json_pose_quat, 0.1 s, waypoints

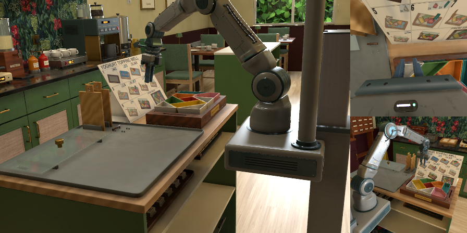R 637 -178 189, 18 4 -98, 2 -100 -3, 22. Base. Camera -136 1302 493, 38 -88 -28, -92 -39 -4
{"arm": {"position": [0.637, -0.178, 0.189], "rotation": [0.018, -0.995, -0.007, -0.093], "gripper": 0.022}, "base": [0.000, 0.000, 0.000]}

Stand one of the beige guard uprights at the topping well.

{"arm": {"position": [0.687, -0.091, 0.213], "rotation": [0.018, -0.995, -0.007, -0.095]}}
